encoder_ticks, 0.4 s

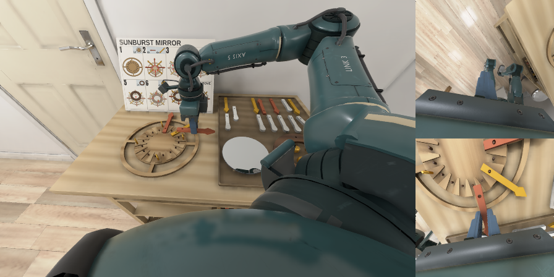R joints 119 54 -116 116 -76 81 9, 406 -228 871, 0 0 -100, 74 -67 0, 13. L joints 135 63 -109 125 -61 96 -122, 328 247 975, -1 -1 -100, -3 -100 1, 0. Torso joints 259. Base. Head -37 46. Camera 94 -49 1188, 56 -42 -72, -61 -80 0
3397,2657,730,3365,1183,2970,2153,13,3579,2766,807,3466,1353,3145,665,0,259,0,0,2048,1624,2569

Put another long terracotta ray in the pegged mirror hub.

3375,2615,738,3365,1177,2949,2175,0,3579,2767,807,3466,1354,3145,664,0,259,0,0,2048,1625,2569
